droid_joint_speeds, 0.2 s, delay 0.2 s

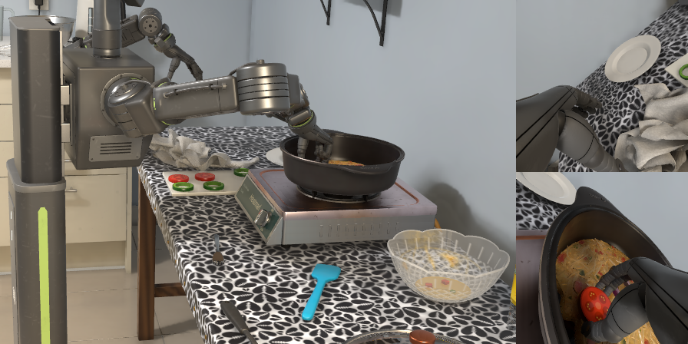R joints 120 55 -122 122 -111 50 -124, 499 -168 143, 0 0 -100, 94 34 0, 42, tips 13 12 104, 20 66 105, 6 66 105, -9 36 48, -18 35 44. L joints -61 72 88 126 86 -81 18, 364 436 225, 0 0 -100, -100 0 0, 81, tips 13 10 103, 18 -89 104, 3 -90 105, -11 -90 102, -24 -88 86. Torso joints 605. Base. Camera -324 -1831 682, 37 88 -29, 93 -37 5

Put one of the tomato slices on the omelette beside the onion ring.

[0.12, 0.01, 0.07, -0.01, 0.20, 0.09, -0.11, 0.44, 0.001, -0.014, 0.001, 0.000, 0.005, 0.000, 0.000, 0.005, 0.000, 0.000, 0.000, 0.000, 0.000, 0.000, 0.000, 0.00, 0.00, 0.00, 0.00, 0.00, 0.00, 0.00, 0.00, 0.000, 0.000, 0.000, 0.000, 0.000, 0.000, 0.000, 0.000, 0.000, 0.000, 0.000, 0.000, 0.000, 0.000, 0.000, 0.000, 0.000, 0.000, 0.00]
